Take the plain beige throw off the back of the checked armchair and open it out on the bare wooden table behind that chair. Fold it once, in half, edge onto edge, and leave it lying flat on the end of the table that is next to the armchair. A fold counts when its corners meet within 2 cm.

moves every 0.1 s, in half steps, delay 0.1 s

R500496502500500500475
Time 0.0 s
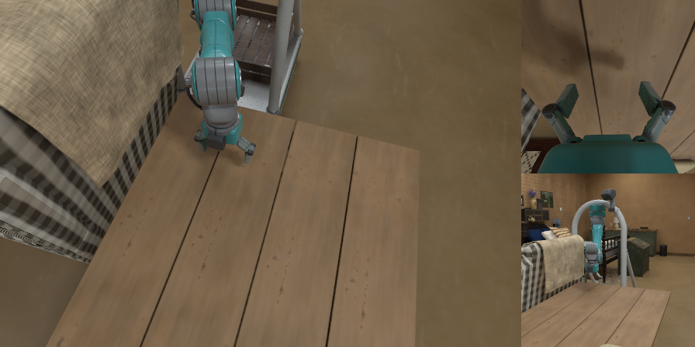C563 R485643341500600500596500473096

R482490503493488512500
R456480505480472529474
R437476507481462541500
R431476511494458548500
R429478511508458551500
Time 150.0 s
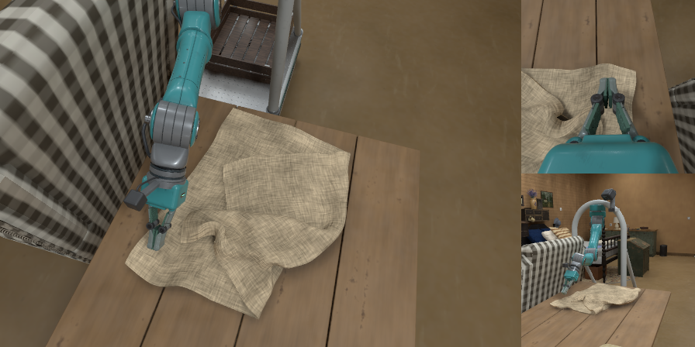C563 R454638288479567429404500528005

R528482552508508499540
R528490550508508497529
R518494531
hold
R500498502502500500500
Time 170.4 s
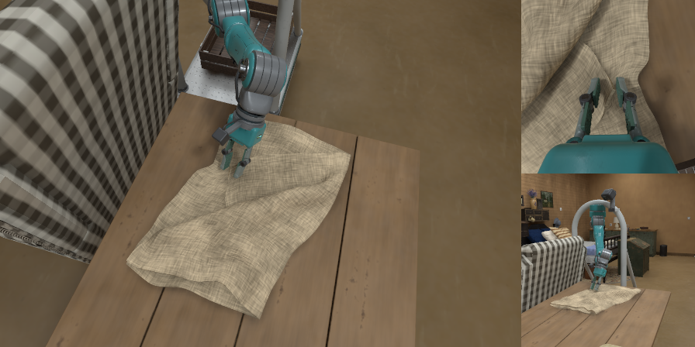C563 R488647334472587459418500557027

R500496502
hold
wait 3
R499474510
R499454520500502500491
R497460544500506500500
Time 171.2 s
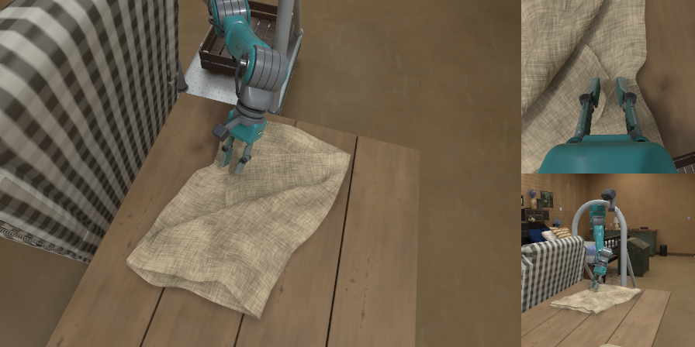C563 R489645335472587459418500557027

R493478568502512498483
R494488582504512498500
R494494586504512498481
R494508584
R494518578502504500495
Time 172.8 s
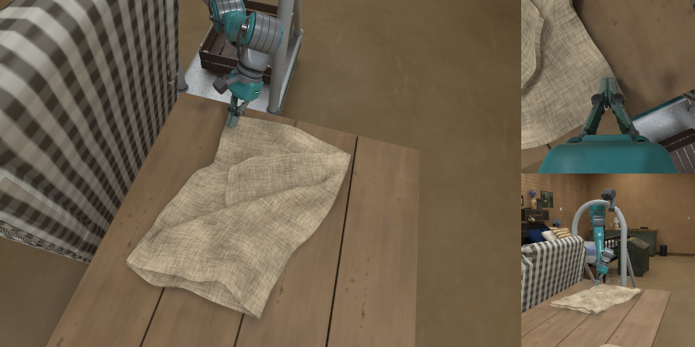C563 R486652371469588464424500565000

R516500529
R516500527
R514500523
R511498519
R505484512
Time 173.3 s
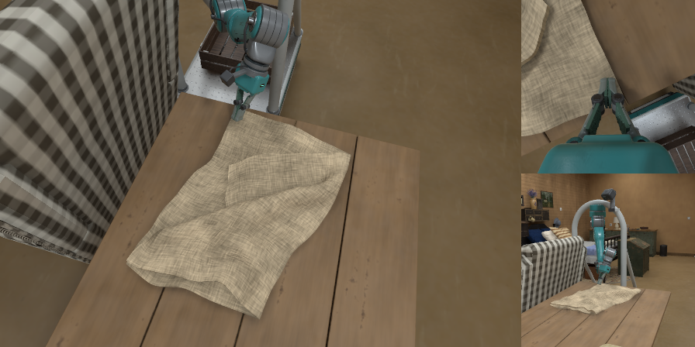C563 R490652377469588464424500565000

R500466504500500500510
R499454490500500500508
R496450474500500500525
R494456445
R492466421500500500532
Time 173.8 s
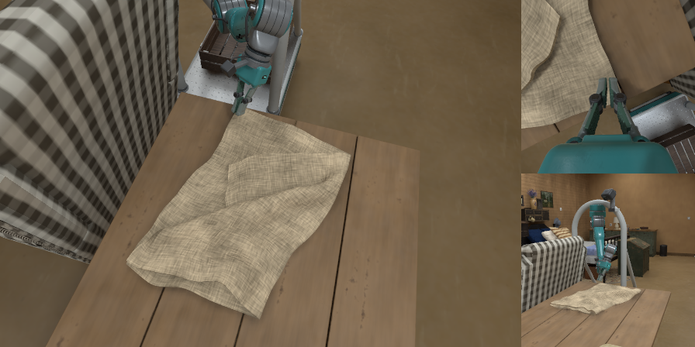C563 R491644375469588464424500565010

R491470411500498500500
R489474411498496500540
R490488413496492500540
R492500413496490502533
R490504413496488502500
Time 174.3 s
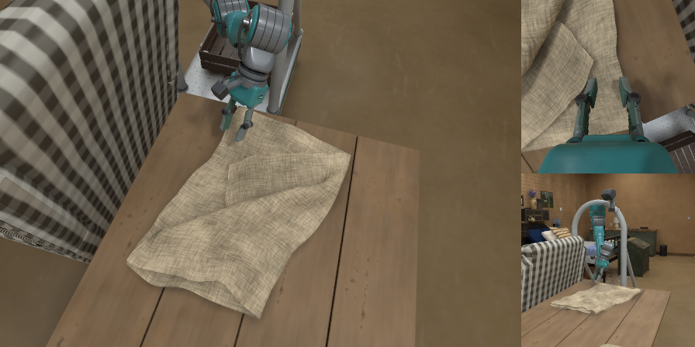C563 R488637351470588463422500563047

R492504419496488502500
R494502451496492502500
hold
hold
hold
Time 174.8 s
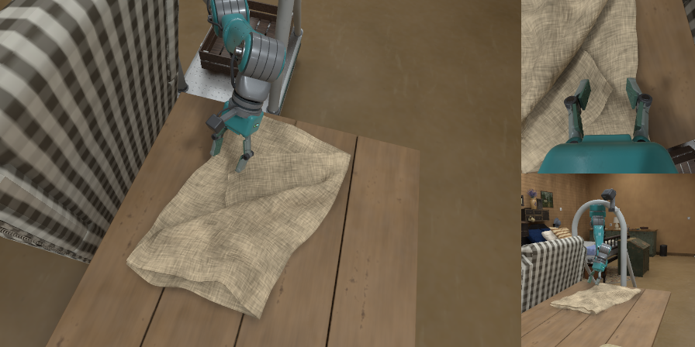C563 R486639335471587460418499557060

R504520500504498504494
R506540498507500511490
R506546496507500513500
R506540498505500510500
R504532500
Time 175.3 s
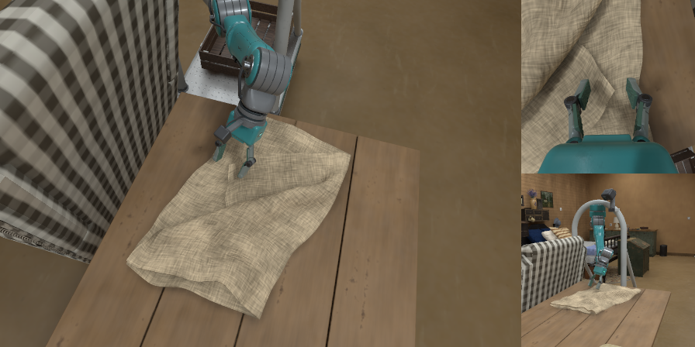C563 R487645335467587462418493557060

R502520502
R500508502
R498502502
hold
hold
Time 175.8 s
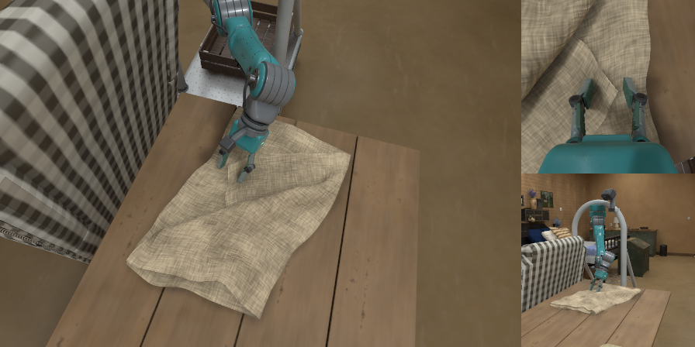C563 R488651334464586463418490556050

R500500504502500500493
hold
hold
hold
R498502502500500500490
R500500500500500500490
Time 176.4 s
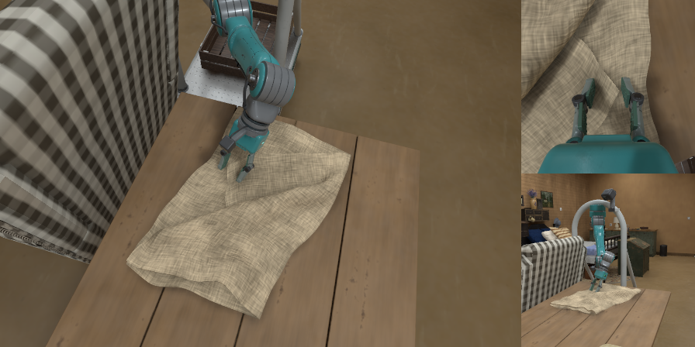C563 R488651334465586464418490556044

R502500500500500502492
R506500500
R506498498502500500490
R508498499
R508496499500500500490
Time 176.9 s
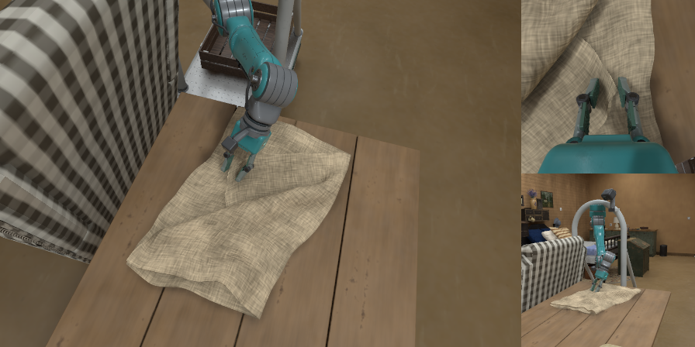C563 R489651333464586464418490556032

R506494498500500500490
R506492496500500500490
R506492496500500500492
R508492497500500500494
R508492497
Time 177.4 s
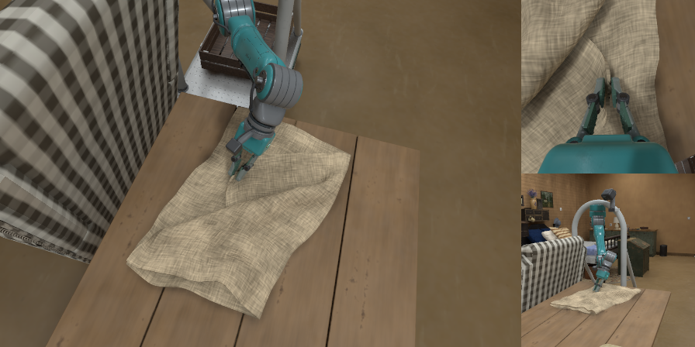C563 R492650332464586464418490556006

R506492498
R504494500
hold
hold
hold
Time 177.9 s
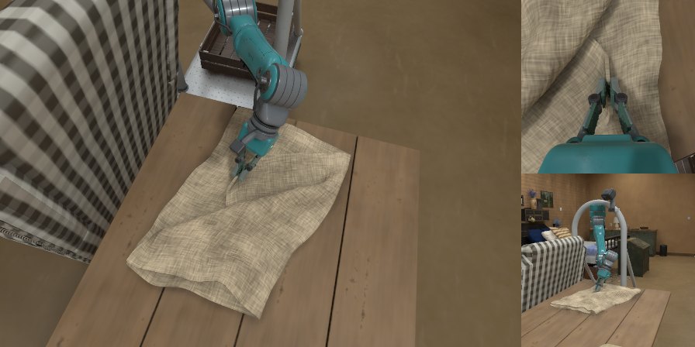C563 R493649331464586464418489556006

hold
R495482510496502496500
R491466517493504491500
R488460523491506489500
R490460529493508489500
R489462541496512494500
R488464551498518498500
